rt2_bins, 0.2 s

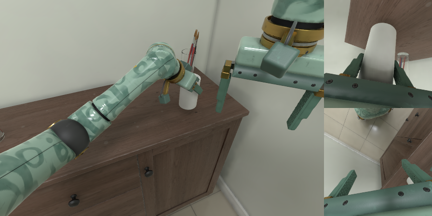R 474 -36 260, 0 0 -100, 0 100 0, 110. L 724 131 120, 64 -29 -71, 41 91 0, 65. Camera 193 31 473, 71 28 -65, 37 -93 0

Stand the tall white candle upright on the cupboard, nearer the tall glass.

0 128 128 128 128 128 128 0 140 117 112 128 128 128 122
